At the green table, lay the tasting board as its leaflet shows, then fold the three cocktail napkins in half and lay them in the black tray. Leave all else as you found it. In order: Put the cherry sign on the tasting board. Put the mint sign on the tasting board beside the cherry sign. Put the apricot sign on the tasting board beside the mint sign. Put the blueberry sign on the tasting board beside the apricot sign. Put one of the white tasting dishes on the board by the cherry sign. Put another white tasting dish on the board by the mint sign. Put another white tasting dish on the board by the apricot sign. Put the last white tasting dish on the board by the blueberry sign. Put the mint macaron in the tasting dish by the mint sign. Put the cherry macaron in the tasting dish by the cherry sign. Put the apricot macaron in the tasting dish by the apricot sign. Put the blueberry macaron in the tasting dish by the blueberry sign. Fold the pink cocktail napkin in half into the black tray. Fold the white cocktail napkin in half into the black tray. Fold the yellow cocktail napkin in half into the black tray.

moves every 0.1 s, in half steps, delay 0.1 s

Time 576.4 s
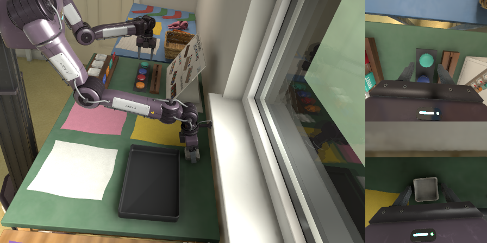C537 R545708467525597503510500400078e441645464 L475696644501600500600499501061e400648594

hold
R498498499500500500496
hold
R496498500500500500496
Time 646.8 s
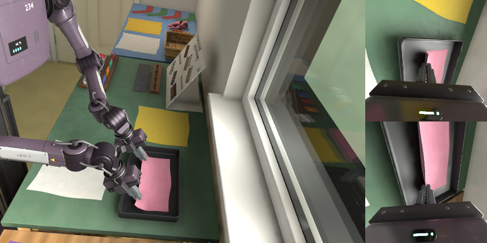C537 R496704403554584501584446501002e376656400 L496704448554584500584446501002e425651526

R490508500500500496500 L490508502500500496500
R492506500 L492504500
hold
L498500500
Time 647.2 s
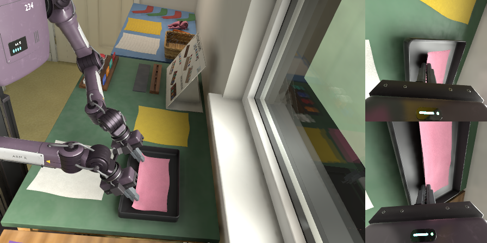C537 R495706403556583501583444501002e373656399 L494706448556583500583444501002e425650527

hold
hold
R498498500500500500512 L498498500500500498512
hold
hold
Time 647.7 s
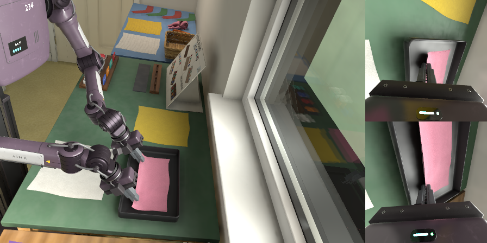C537 R495706403556583501583444501002e373656399 L494706448557582500582443501009e426650527

hold
hold
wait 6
R496494500 L494494500
R492490500 L492490500
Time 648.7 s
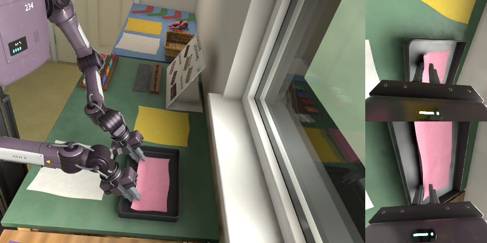C537 R495706403556583501583444501014e373656399 L494706448557582500582443501014e426650527

R490488500 L490488500
R488486500 L488486502
R486482500 L486482502
R484482502 L486480500
